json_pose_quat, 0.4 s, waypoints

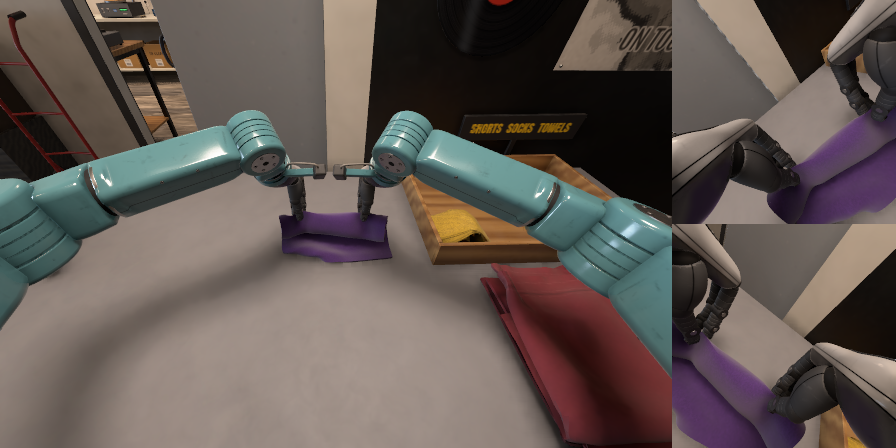R 626 -61 911, -7 9 -99, 100 0 -7, 2, tips 16 33 125, 21 50 125, 6 51 127. L 626 80 911, -7 -10 -99, -100 0 7, 0, tips 16 -37 126, 21 -52 126, 3 -51 125. Base. Head 0 43. Camera 187 0 1281, 73 0 -68, 0 -100 0
{"right": {"position": [0.626, -0.061, 0.911], "rotation": [0.057, -0.708, -0.704, -0.009], "gripper": 0.002, "thumb": [0.016, 0.033, 0.125], "index": [0.021, 0.050, 0.125], "middle": [0.006, 0.051, 0.127]}, "left": {"position": [0.626, 0.080, 0.911], "rotation": [0.060, 0.708, -0.703, 0.008], "gripper": 0.000, "thumb": [0.016, -0.037, 0.126], "index": [0.021, -0.052, 0.126], "middle": [0.003, -0.051, 0.125]}, "base": [0.000, 0.000, 0.000], "head": [0.000, 0.749]}

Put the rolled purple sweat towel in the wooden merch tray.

{"right": {"position": [0.652, -0.061, 1.002], "rotation": [-0.089, -0.690, -0.701, -0.157], "gripper": 0.000, "thumb": [0.019, 0.069, 0.108], "index": [0.019, 0.028, 0.114], "middle": [0.005, 0.037, 0.119]}, "left": {"position": [0.652, 0.080, 1.003], "rotation": [-0.086, 0.692, -0.700, 0.154], "thumb": [0.020, -0.075, 0.107], "index": [0.019, -0.029, 0.114], "middle": [0.005, -0.040, 0.119]}}
